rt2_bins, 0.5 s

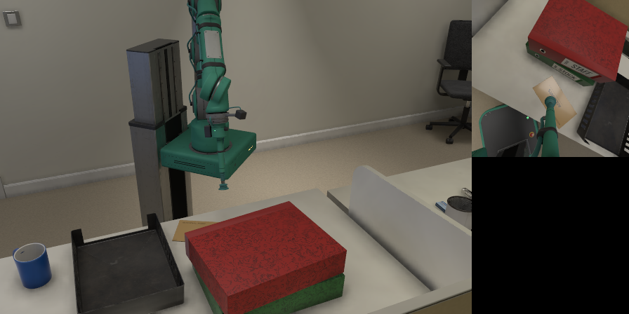R 282 -353 145, 18 -23 -96, -11 -97 22, 40. Camera 770 -1370 824, -36 82 -45, 92 40 -1

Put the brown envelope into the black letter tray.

0 107 97 57 144 144 154 0
